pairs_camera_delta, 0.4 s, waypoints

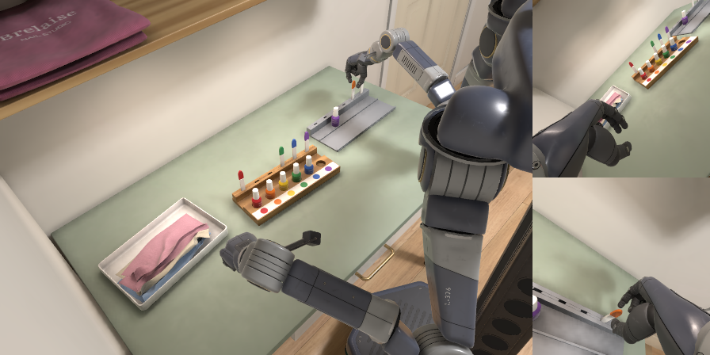R 312 -337 1434, 3 66 75, -60 -59 54, 11, tips 15 28 124, 15 66 125, 6 44 74, -10 40 66, -21 40 59. L -30 193 860, 4 66 75, 47 65 -59, 21, tips 15 -28 124, 23 -65 125, 6 -65 125, -10 -40 66, -21 -39 59. Base. Camera 895, -8 -71 -70

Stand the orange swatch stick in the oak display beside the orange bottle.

R: position x=+0 y=+6 z=+5 rotation rx=+0.2 ry=+0.0 rz=+0.0 grip=+1 index index_x=+0 index_y=+0 index_z=+0 middle middle_x=+0 middle_y=+0 middle_z=+0 ring ring_x=+0 ring_y=+0 ring_z=+0 little little_x=+0 little_y=+0 little_z=+0 | L: position x=+0 y=+0 z=+0 rotation rx=+0.0 ry=+0.0 rz=+0.0 grip=+1 thumb thumb_x=+0 thumb_y=+0 thumb_z=+0 index index_x=+0 index_y=-1 index_z=+0 middle middle_x=+0 middle_y=-1 middle_z=+0 ring ring_x=+0 ring_y=+0 ring_z=+0 little little_x=+1 little_y=+0 little_z=-1 | base forward=+0 left=+0 turn_left=+0.0
